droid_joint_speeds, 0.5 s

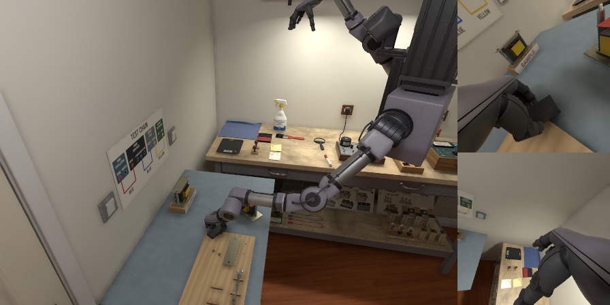R joints 137 -21 7 4 -106 21, 555 -37 1726, 0 0 -100, 100 0 0, 96, tips 15 -12 123, 26 105 124, 5 106 125, -16 106 122, -40 102 103. L joints 22 38 54 53 -50 -29, 528 601 925, 0 -1 -100, -100 2 0, 30, tips 15 -26 124, 23 -70 125, 5 -70 125, -11 -40 64, -27 -38 56. Torso joints 773. Base. Camera -133 1225 1857, 59 -63 -50, -74 -67 -2

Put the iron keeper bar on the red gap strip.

[0.00, 0.00, 0.00, 0.00, 0.00, 0.00, 0.00, 0.000, 0.000, 0.000, 0.000, 0.000, 0.000, 0.000, 0.000, 0.000, 0.000, 0.000, 0.000, 0.000, 0.000, 0.000, -0.23, 0.06, 0.51, -0.26, -0.11, 0.63, 0.85, 0.000, 0.000, 0.000, 0.000, 0.002, -0.001, 0.000, 0.002, -0.001, 0.000, 0.000, -0.005, 0.000, -0.001, -0.005, 0.000, 0.000, 0.000, 0.000]
